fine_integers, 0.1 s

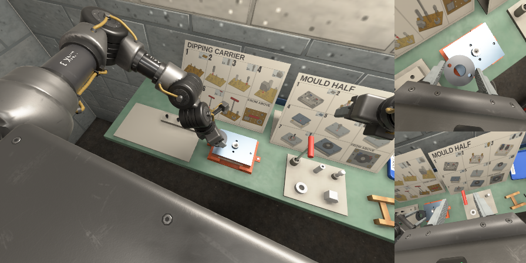R 510 -200 364, 57 3 -82, 6 -100 0, 60. L 478 109 103, 34 -30 -89, -67 -75 -1, 71. Base. Head 25 58. Camera 113 29 730, 48 22 -85, 42 -91 0
51047,-19993,36404,-29787,-823,-9377,5981,47779,10948,10310,27158,-10384,6571,7085,0,0,0,4321,10174

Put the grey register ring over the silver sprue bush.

51034,-20017,36387,-29786,-824,-9374,5981,48721,7134,10289,25018,-13672,6160,5882,14,0,-1,4300,10167
